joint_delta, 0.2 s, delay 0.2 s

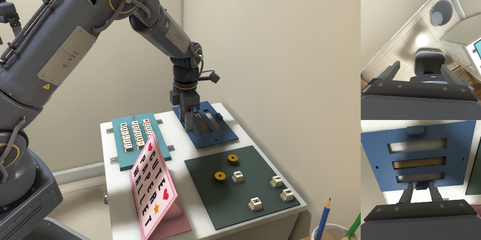R joints 19 39 -1 86 -25 51 -141, 502 -377 748, -1 0 -100, -69 -72 1, 42. L joints -29 7 -9 107 -19 73 26, 368 168 958, 0 0 -100, 0 -100 0, 110. Torso joints 398. Base. Camera -94 -667 1226, 72 37 -58, 46 -89 -1

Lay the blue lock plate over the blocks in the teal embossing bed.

R504499503500503498496473 B500500500
